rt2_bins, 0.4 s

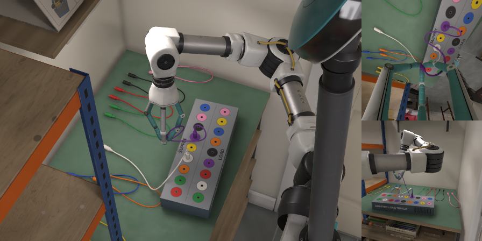R 508 -258 178, -8 21 -97, -98 15 12, 8, tips 0 -11 197, 8 6 198, -8 5 197. Base. Camera 89 587 1486, 24 -56 -79, -92 -39 -1

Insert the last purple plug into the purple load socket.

0 57 103 114 105 175 81 242 128 130 128 128 127 128 128 128 128 128 128 128
